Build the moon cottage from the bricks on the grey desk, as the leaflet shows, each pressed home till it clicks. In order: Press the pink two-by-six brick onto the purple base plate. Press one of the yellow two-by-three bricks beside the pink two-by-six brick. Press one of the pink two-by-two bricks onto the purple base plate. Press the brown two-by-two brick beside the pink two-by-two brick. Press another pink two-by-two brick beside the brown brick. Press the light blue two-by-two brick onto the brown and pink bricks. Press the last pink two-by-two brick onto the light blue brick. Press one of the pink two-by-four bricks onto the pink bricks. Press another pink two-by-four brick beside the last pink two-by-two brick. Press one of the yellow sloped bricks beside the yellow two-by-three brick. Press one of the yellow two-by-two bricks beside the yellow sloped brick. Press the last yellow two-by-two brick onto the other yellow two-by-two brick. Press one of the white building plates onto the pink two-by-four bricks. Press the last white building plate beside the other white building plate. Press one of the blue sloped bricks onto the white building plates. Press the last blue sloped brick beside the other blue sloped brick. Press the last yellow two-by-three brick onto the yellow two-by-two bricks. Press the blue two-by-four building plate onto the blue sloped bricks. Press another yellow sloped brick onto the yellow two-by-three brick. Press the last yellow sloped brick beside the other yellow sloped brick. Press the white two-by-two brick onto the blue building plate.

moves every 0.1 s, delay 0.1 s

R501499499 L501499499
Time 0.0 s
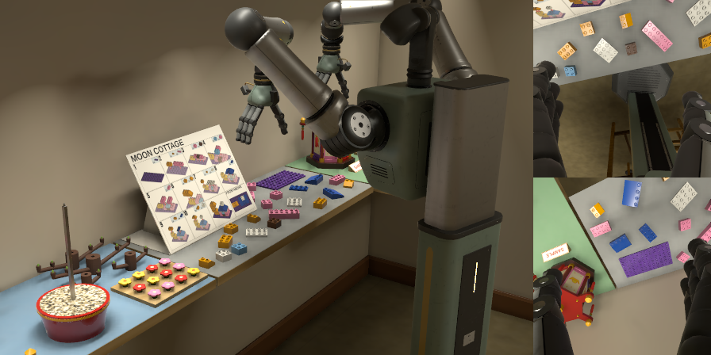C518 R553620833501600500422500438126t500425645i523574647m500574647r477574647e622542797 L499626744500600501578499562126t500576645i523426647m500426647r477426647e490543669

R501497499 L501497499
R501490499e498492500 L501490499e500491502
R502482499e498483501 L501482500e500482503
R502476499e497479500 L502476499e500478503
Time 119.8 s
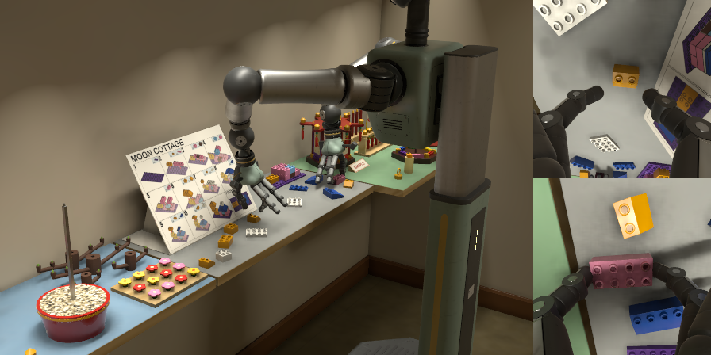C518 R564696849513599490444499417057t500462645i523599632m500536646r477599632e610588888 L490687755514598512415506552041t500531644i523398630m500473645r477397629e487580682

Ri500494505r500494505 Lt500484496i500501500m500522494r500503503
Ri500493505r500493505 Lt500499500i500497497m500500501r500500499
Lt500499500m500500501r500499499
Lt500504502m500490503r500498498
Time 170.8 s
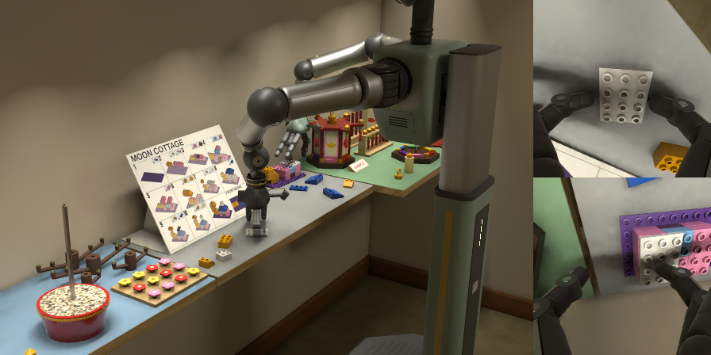C518 R529684876495599491441490420071t500454645i523603629m500543647r477600631e601584890 L493699731500600501504501400053t500536632i523399631m500466634r477402633e503590667

R501492500
R502491500
R502493500
R504498503
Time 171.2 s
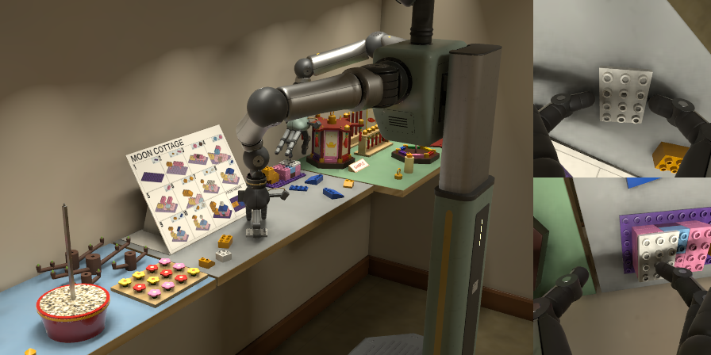C518 R529681876495599491441490420072t500454645i523603629m500543647r477600631e602583890 L493699731500600501504501400053t500536632i523399631m500466634r477402633e503590667

R506502506500500501500 Lt500501500
R505506506
R504508504
R503509501
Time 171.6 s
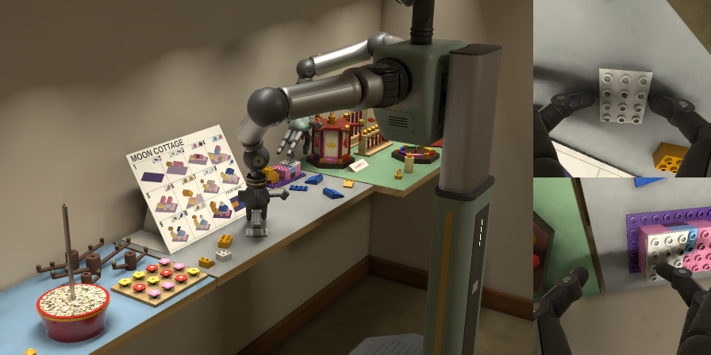C518 R530682878494599491441489420072t500454645i523603629m500544647r477600631e604583891 L493699731500600501504501400053t500536632i523399631m500466634r477402633e503590668

R502509500
R501510500
R501515501m500501501
R501519501
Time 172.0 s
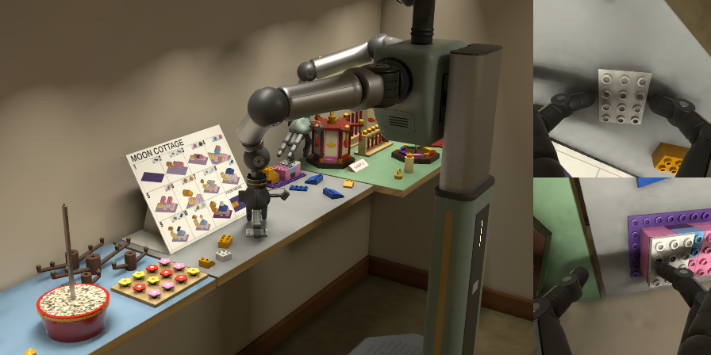C518 R530685878493599490442488420071t500454645i523603629m500543645r477600631e604585891 L493699731499600501504501400053t500536632i523399631m500466634r477402633e503590668

R501522501
R502521502
R502518502m500503505e490503495
R502510501m500503506
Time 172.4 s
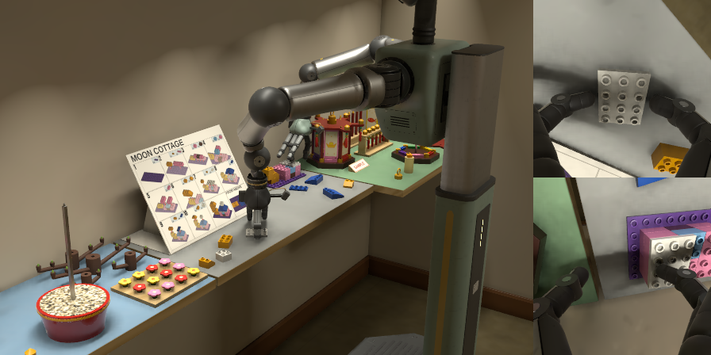C518 R530686878491599488443485420071t500454645i523603629m500543642r477600631e605587891 L493699731499600501504501400053t500536632i523399631m500466634r477402633e502590668

R502501501m500503507
R502497500m500503506
R501495499
R501496498 Lt500499500
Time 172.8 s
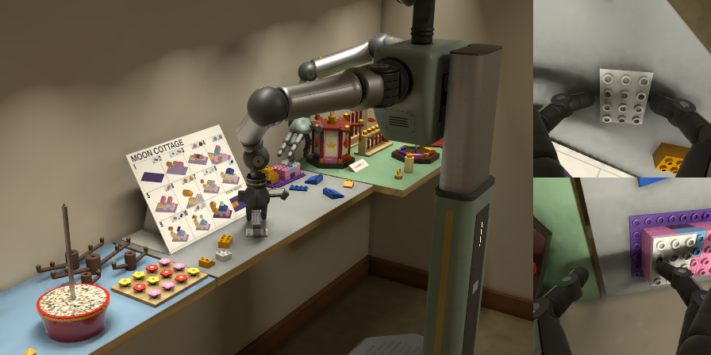C518 R531685879493599489442487420073t500454645i523603629m500545648r477600631e605585891 L493699731500600501504501400053t500537632i523399631m500466634r477402633e502590668

Rm500499499
R501497499m500498498
Rm500498497 Lt500500501
hold
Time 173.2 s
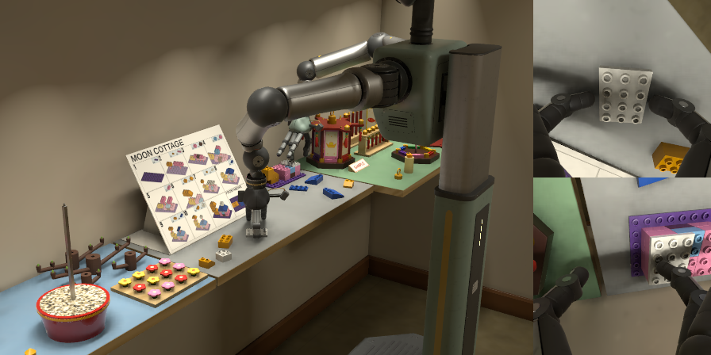C518 R530684879494599491441489420073t500454645i523603629m500544648r477600631e604584891 L493699731500600501504501400053t500536632i523399631m500466634r477402633e503590668

hold
R501496500
R501493500
R501492500
R501493500
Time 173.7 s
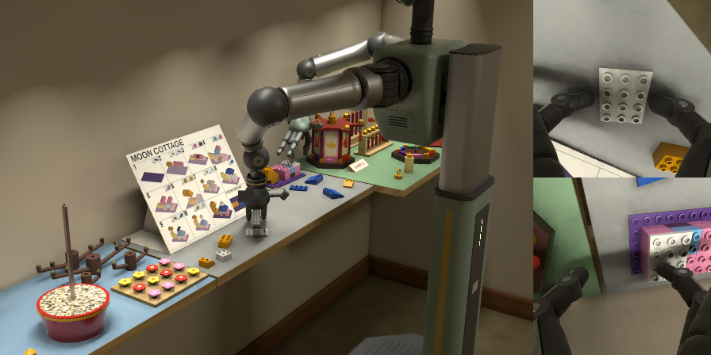C518 R530682879494599491441489420072t500454645i523603629m500544646r477600631e604583891 L493699731500600501504501400053t500536632i523399631m500466634r477402633e503590668

R497497501
R492501501
R491504501
R494505501501501500500
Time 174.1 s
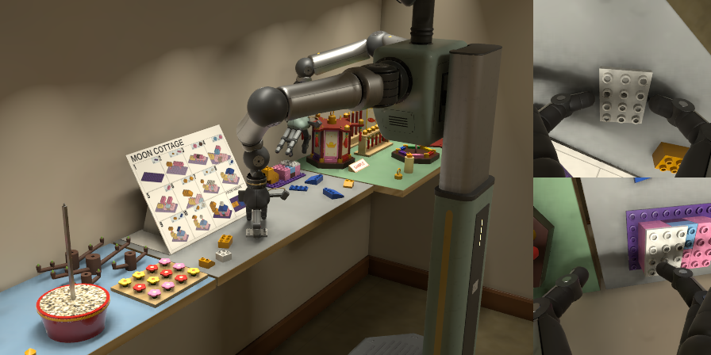C518 R528681879494599491441489420072t500454645i523603629m500544646r477600631e602582890 L493699731500600501504501400053t500536633i523399631m500466634r477402633e503590668

R498507501 Lt500501500
R500509501
R501510500
R501511500
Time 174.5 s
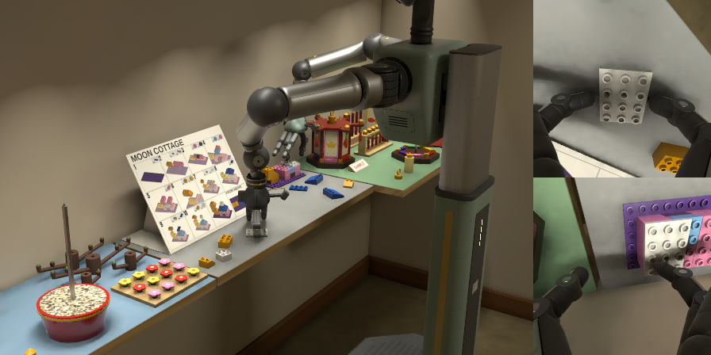C518 R526685879494600492441490420072t500454645i523603629m500544646r477600631e600584889 L493699731500600501504501400053t500536632i523399631m500466634r477402633e503590668

R501512500
R502515500500500500500
R502515501
R502513501m500503503
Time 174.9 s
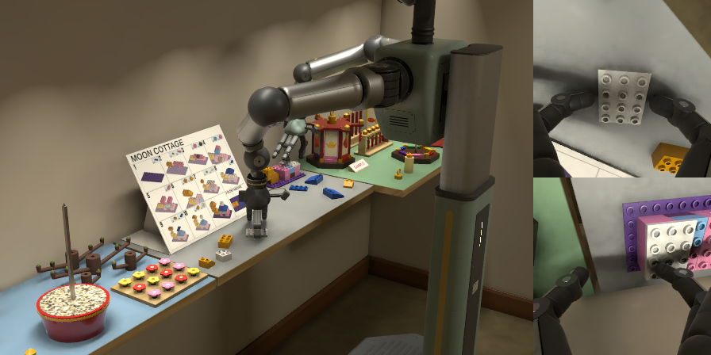C518 R526687879492599490441488420070t500454645i523603629m500542644r477600631e600586889 L493699731499600501504501400053t500536632i523399631m500466634r477402633e503590668

R502505500m500503504
R502496500 Lt500499500
R501491499m500503504
R501489498
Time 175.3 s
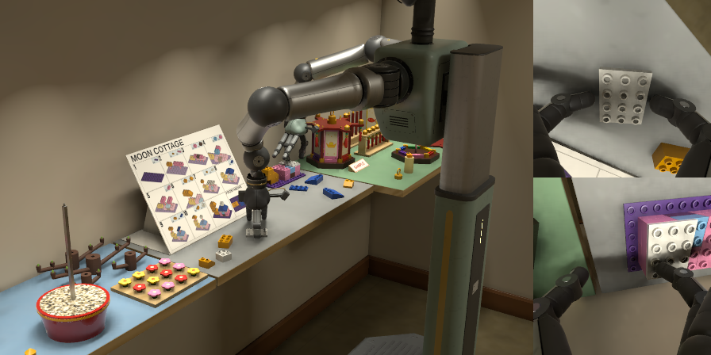C518 R526686880493599490441487420072t500454645i523603629m500544646r477600631e601586889 L493699731500600501504501400054t500537632i523399631m500466634r477402633e502590668

R502491498
Rm500499499
Rm500498498
Rm500498498
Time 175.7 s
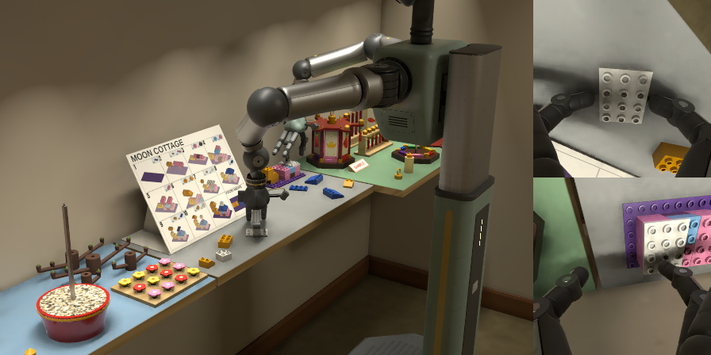C518 R526683879494599492441490420074t500454645i523603629m500546648r477600631e600584889 L493699731500600501504501400053t500536632i523399631m500466634r477402633e503590668

hold
R501497500 Lt500501501
R501495500
R501494500
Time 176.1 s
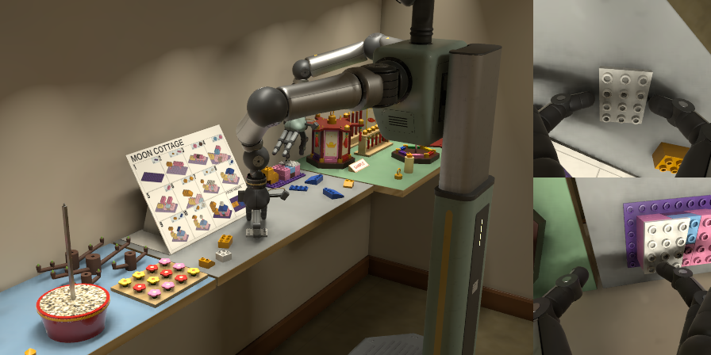C518 R526683879494599492441490420072t500454645i523603629m500544647r477600631e600584889 L493699731500600501504501400053t500536632i523399631m500466634r477402633e503590668

R502495499
R504497498
R506500496
R510502492e505498503
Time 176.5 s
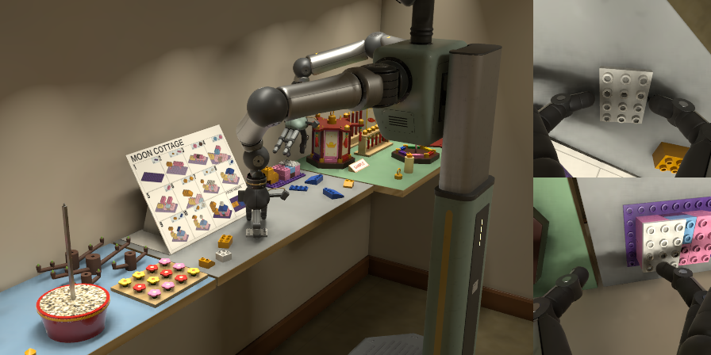C518 R527681879494599492441490420072t500454645i523603629m500544647r477600631e601583889 L493699731500600501504501400053t500536632i523399631m500466634r477402633e503590668

R512503489
R511503491499499500500
R506503495
R503506498
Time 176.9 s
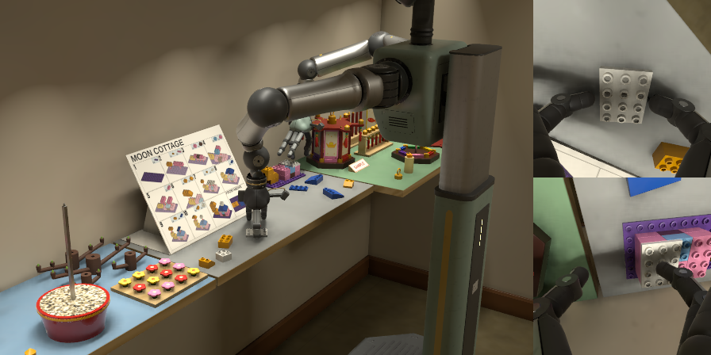C518 R531683875494599491441489420072t500454645i523603629m500544647r477600631e604583891 L493699731500600501504501400053t500536633i523399631m500466634r477402633e503590667

R502508500 Lt500501500
R501510500
R501512500
R501513500
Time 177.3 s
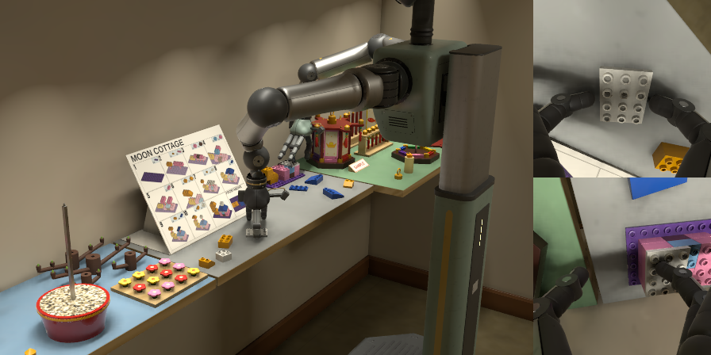C518 R531686875494599491442489420071t500454645i523603629m500543646r477600631e604585891 L493699731500600501504501400053t500536632i523399631m500466634r477402633e503590667

R502516501
R502516501
R502513501m500502503
R502505500m500502504 Lt500499500
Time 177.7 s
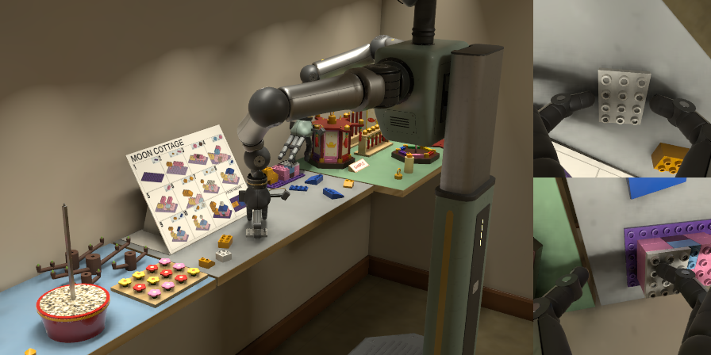C518 R531687875491599488442485420072t500454645i523603629m500543644r477600631e605586891 L493699731499600501504501400054t500537632i523399631m500466634r477402633e503590668

R502496500 Lt500499500
R501492499m500501504
R501490499
R501491499
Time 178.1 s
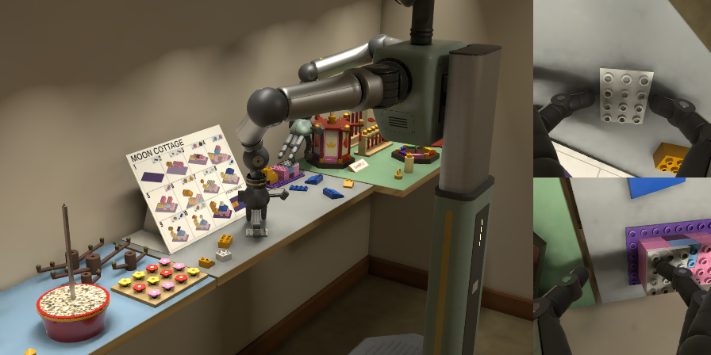C518 R531685875493599490442488420073t500454645i523603629m500545648r477600631e605585891 L493699731500600501504501400053t500536632i523399631m500466634r477402633e503590668

Rm500499499
Rm500499498
hold
R502499500
R502496500
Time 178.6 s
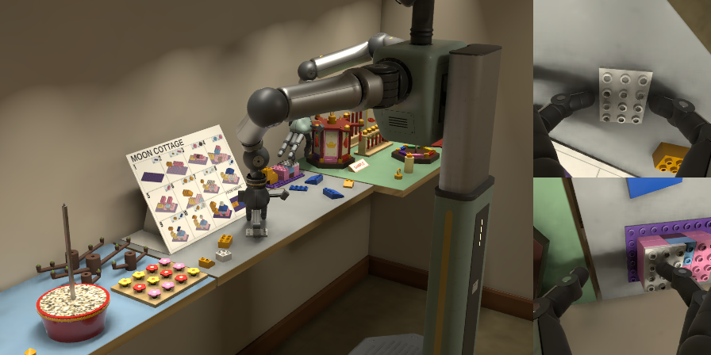C518 R531684875494599491442489420072t500454645i523603629m500544647r477600631e604584891 L493699731500600501504501400053t500536632i523399631m500466634r477402633e503590667

R501494500
R501493500 Lt500501501
R501494500
R498497502
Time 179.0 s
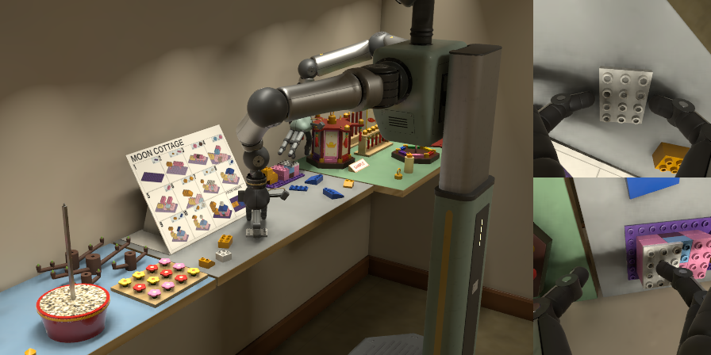C518 R531681875494599491442489420072t500454645i523603629m500544647r477600631e605583891 L493699731500600501504501400053t500536632i523399631m500466634r477402633e503590667

R494499503
R490501505
R487503507
R489504506501500499500
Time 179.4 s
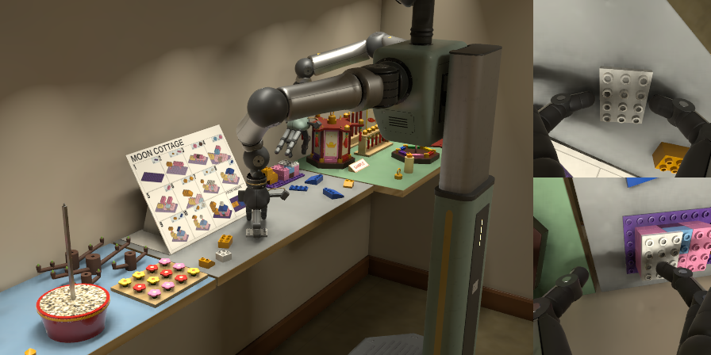C518 R528681877494599491442489420072t500454645i523603629m500544647r477600631e602583890 L493699731500600501504501400053t500536632i523399631m500466634r477402633e503590667

R494504504
R499505501
R501508500
R502510500e496504499
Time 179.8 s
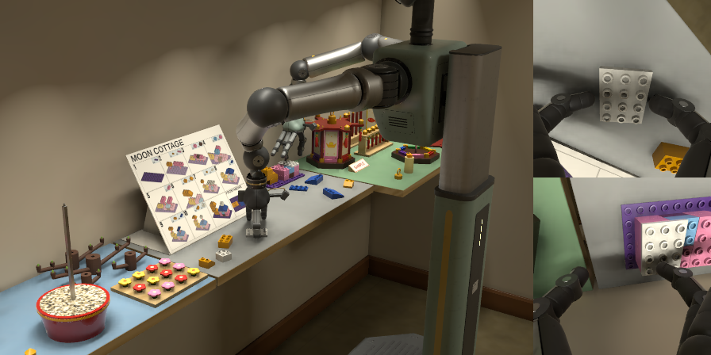C518 R525684878495600492441490420072t500454645i523603629m500544647r477600631e598584888 L493699731500600501504501400053t500536632i523399631m500466634r477402633e503590667

R501512500e495504497
R502515501
R502519501
R503519501
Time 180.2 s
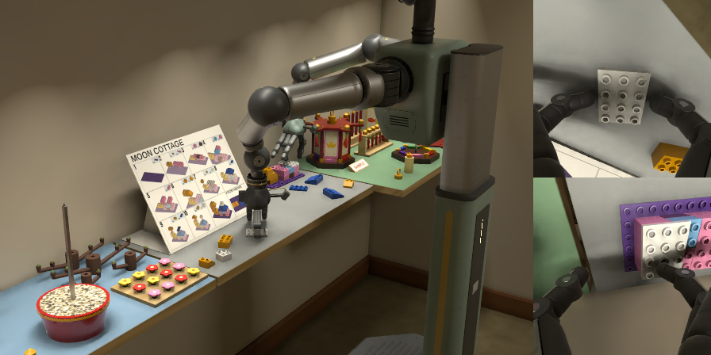C518 R525686878493599490442488419072t500454645i523603629m500544644r477600631e598585888 L493698731499600501504501400053t500536633i523399631m500466634r477402633e502589668

R503516501m500500504
R503508501m500500505
R502499501m500500506
R502494500m500499505 Lt500500499
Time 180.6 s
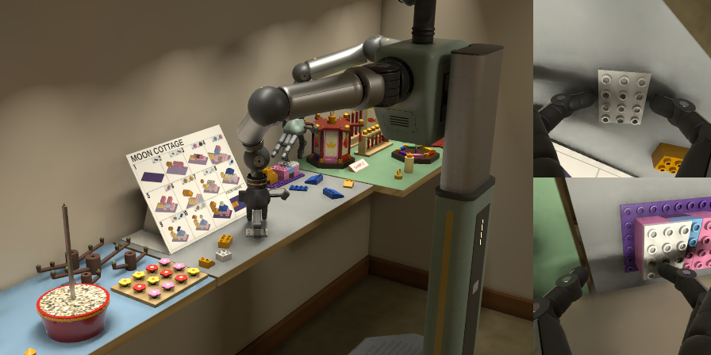C518 R525686878493599489442487420073t500454645i523603629m500545645r477600631e599586888 L493699731500600501504501400054t500537633i523399631m500466634r477402633e502590668

R501492499
R501493498
Rm500499499 Lt500500501
Rm500500498
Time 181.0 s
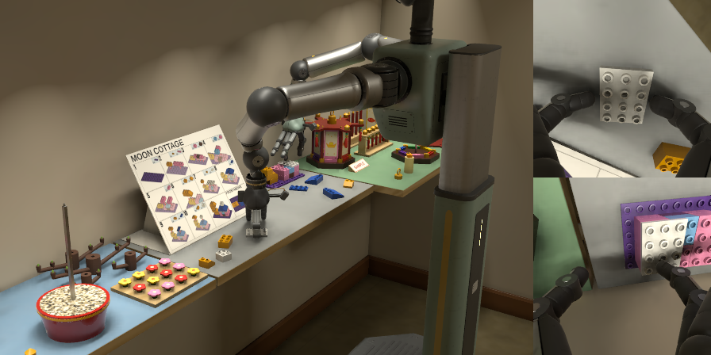C518 R525683878495599491442490420073t500454645i523603629m500544649r477600631e598584888 L493699731500600501504501400053t500536632i523399631m500466634r477402633e502590668

Rm500500498 Lt500500501
Lt500498498i500498498m500502498
R501495500 L502500500t500494497m500505497
R503490499500499500500 Lt500491497m500509497
R509488494502495499500 L502499500t500493499i500498498m500506499
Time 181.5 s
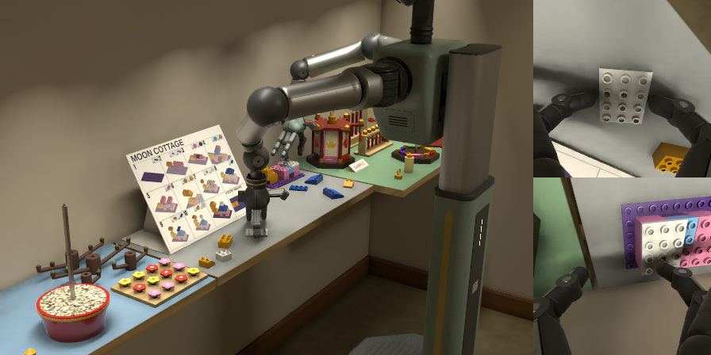C518 R525683878495600492441490419072t500454645i523602629m500544647r477601631e598583888 L493699731500600501504501400050t500535631i523399631m500467632r477402633e503590668

R516490486504490498500 Lt500500499i500499499m500503498r500496496
R525494478505487498500 Lt500500499i500501501m500503498r500498498
R532500470505488498500e510493505 Lt500498499i500502502m500506498r500499499
R537503467503493498500e512497506 Lt500494498i500502502m500508498r500500499
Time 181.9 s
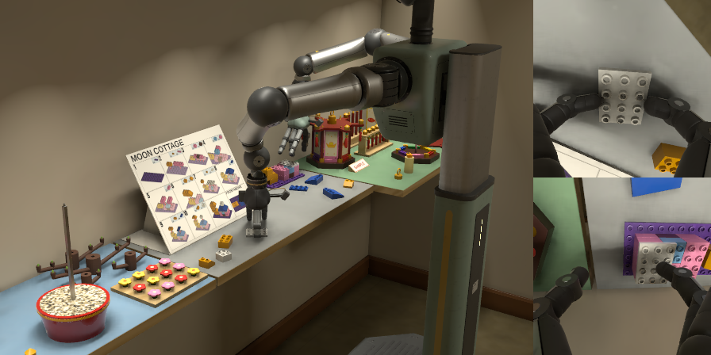C518 R531679873498600496453496412072t500454645i523603629m500544647r477601631e601580889 L493699731500600501504501400041t500531629i523400632m500472630r477403634e503590667

R538504467e514502507 Lt500493498i500503502r500501500
R537506468e512504506 L501494500i500504503m500509498r500501500
R534507470 L501488502t500492498i500504503m500510497r500501500
R528507474 L502483511501503500500m500512496r500499500
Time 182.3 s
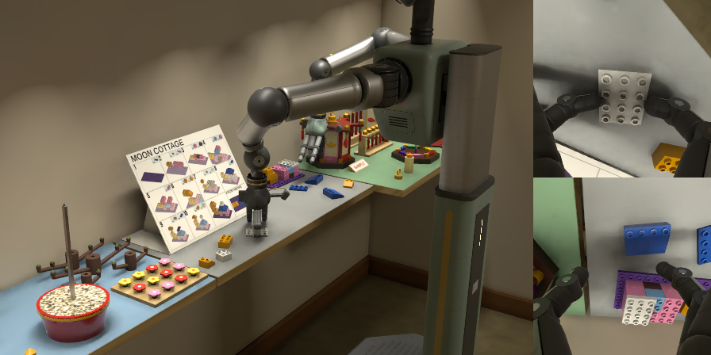C518 R547680858499600499458499409072t500454645i523603629m500544647r477601631e607579892 L493698731500600501504501400041t500530629i523405636m500472631r477408637e503589667

R522508480 L505481521501506500500t500492497i500501500m500513495r500499499
R514507488 L507482537502509500500
R507507495 L509486550502511500500t500491497i500501500m500515494r500502501
L510488557502512500500r500506503
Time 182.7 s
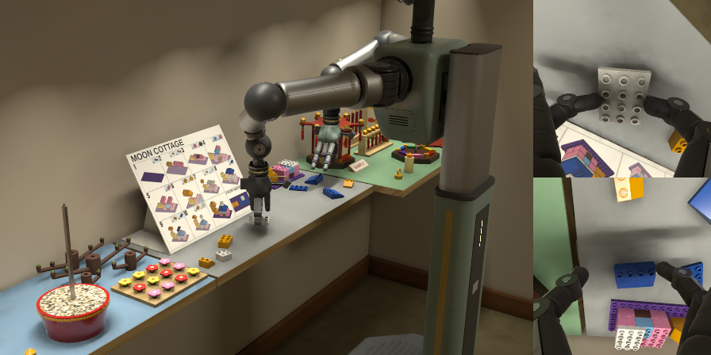C518 R557684849499600499458499409072t500454645i523603629m500544647r477601631e609582893 L495691740500600503495503400040t500530629i523411640m500472631r477409638e500587672

R502501500 L510490558503512500500i500498499r500507504
L511490560503512499500r500507504e483496554
L511490560503512499500r500507504e487495556
L511490559503512500500e491495554
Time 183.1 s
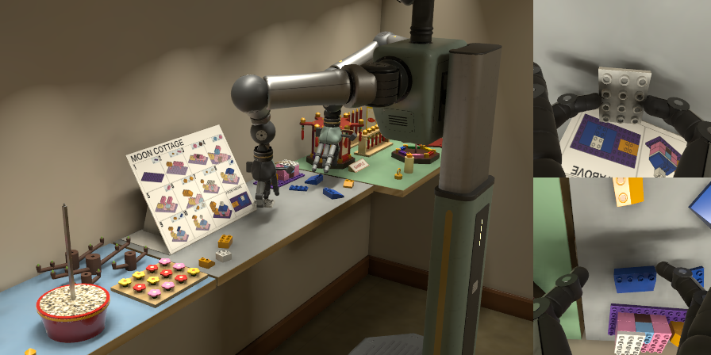C518 R557685849500600499458499409072t500454645i523603629m500544647r477601631e609583893 L498686766501600507477507403040t500530630i523413641m500472631r477415642e491586695

L510490558503512499500e495496552
L510490559503513499500e498497552
L510490558503512499500e503499552
Re499498500 L510490558503512499500e506499551
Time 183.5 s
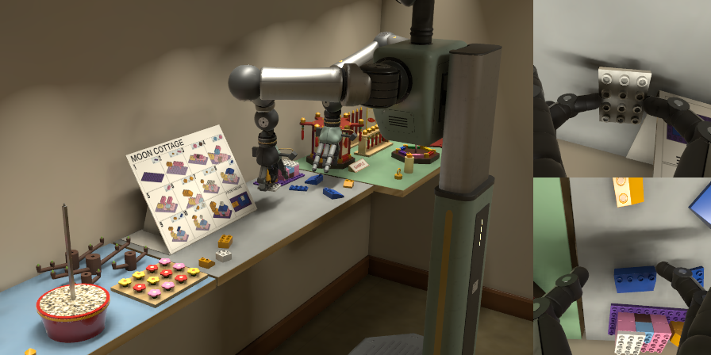C518 R557685849500600499458499409072t500454645i523603629m500544647r477601631e609583893 L503682793504599510459511409040t500530630i523411640m500472631r477420644e488584718

L510490560503512499500e509497553
L511491560502510499500e513496555
L511491560502507500500e518497555
L510490558
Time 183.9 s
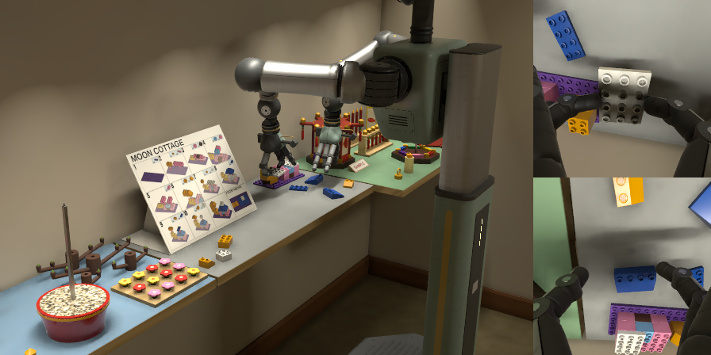C518 R557685849500600499458499409072t500454645i523603629m500544647r477601631e609582893 L507678819509599512445515418040t500530630i523411640m500472631r477420645e492582742

L510489559501501500500
L510494557
L509501552
L506510539501500501500
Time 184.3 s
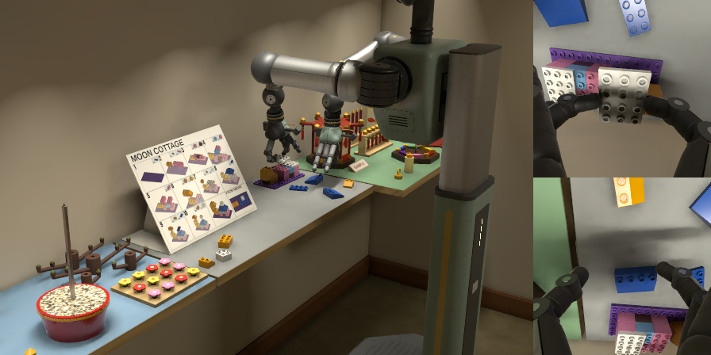C518 R557685849500600499458499409072t500454645i523603629m500544647r477601631e609583893 L511675845510599512442516420040t500530630i523411640m500472631r477420645e504582765

L503517524
L501517510
L500512503
L499505499
